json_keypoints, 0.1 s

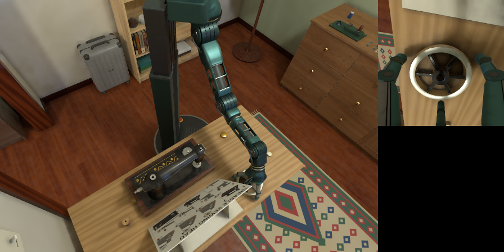R 405 -476 26, 0 0 -100, -39 92 0, 148, tips 0 -85 152, 73 42 152, -73 42 153. Base. Camera 126 -900 1113, -6 54 -84, 99 16 3
{"arm": {"points": [405.3, -475.9, 146.5, 438.0, -553.0, 26.3, 372.0, -398.7, 26.6], "thumb": [0.0, -84.5, 152.3], "index": [72.7, 41.9, 152.4], "middle": [-72.6, 41.9, 152.7]}, "base": [0.0, 0.0, 0.000]}

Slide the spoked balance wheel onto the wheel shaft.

{"arm": {"points": [405.2, -475.1, 136.9, 438.1, -552.8, 17.2, 372.3, -398.4, 16.5], "thumb": [0.0, -84.6, 152.2], "index": [72.5, 41.9, 152.6], "middle": [-72.6, 42.0, 152.9]}, "base": [-0.1, 0.0, 0.000]}
